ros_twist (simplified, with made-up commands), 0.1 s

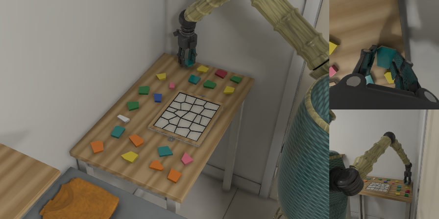R 849 -466 39, 0 -1 -100, -45 -89 0, 46. Base. Camera 28 978 1173, 41 -63 -66, -84 -55 -1

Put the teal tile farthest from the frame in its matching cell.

twist: {linear: {x: -0.048, y: 0.076, z: 0.067}, angular: {x: 0.00, y: -0.01, z: 0.09}}
gripper: {position: 0.045}
cmd_vel: {linear: {x: 0.000, y: 0.000}, angular: {z: 0.00}}
